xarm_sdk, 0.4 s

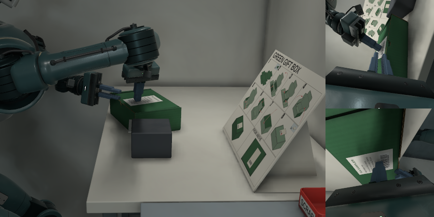R 467 -2 90, 1 31 -95, -100 -2 -2, 0. L 413 51 91, 70 -71 -11, -16 0 -99, 11. Base. Camera -55 -1264 487, 42 86 -30, 90 -43 2
right.set_servo_cartesian([467.0, -2.0, 90.0, -179.0, 17.9, -88.3])
right.set_gripper_position(0)
left.set_servo_cartesian([413.2, 50.9, 91.2, -96.3, -6.7, -134.8])
left.set_gripper_position(84)
base.move(0.0, 0.0, 0.0)

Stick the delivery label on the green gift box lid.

right.set_servo_cartesian([442.1, -2.2, 85.7, -179.9, 17.7, -88.4])
left.set_servo_cartesian([416.2, 52.3, 85.6, -97.2, -7.0, -134.2])
left.set_gripper_position(102)
base.move(-0.1, 0.1, 0.0)
